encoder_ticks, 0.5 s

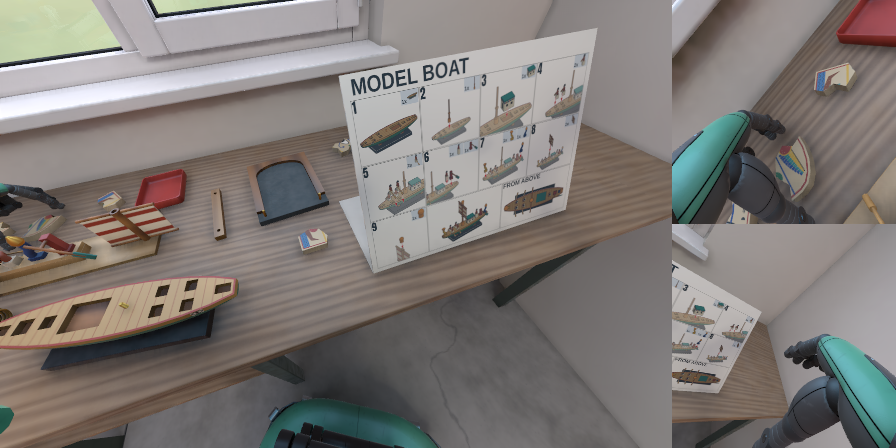R joints 85 100 -11 130 93 -85 33, 418 -341 348, 33 -11 -94, 94 1 33, 96, tips 15 -12 123, 21 106 124, 4 106 125, -13 107 122, -28 104 102. L joints 77 100 -72 57 129 -53 -46, 410 754 25, 0 0 -100, -99 -13 0, 96, tips 15 11 123, 24 -104 124, 6 -105 125, -10 -40 66, -22 -39 59. Torso joints 107. Base. Camera 225 17 366, 61 16 -77, 18 -98 -6
3018,3190,1918,3524,3109,1076,2426,96,15,-12,123,21,106,124,4,106,125,-13,107,122,-28,104,102,2919,3188,1225,2701,3513,1449,1521,96,15,11,123,24,-104,124,6,-105,125,-10,-40,66,-22,-39,59,107,0,0,2048

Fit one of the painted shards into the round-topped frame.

3018,3190,1918,3524,3109,1076,2426,96,15,-12,123,21,106,124,4,106,125,-13,107,122,-28,104,102,2916,3185,1207,2700,3530,1464,1509,96,15,12,123,24,-104,124,6,-105,125,-10,-40,67,-21,-39,59,107,0,0,2048
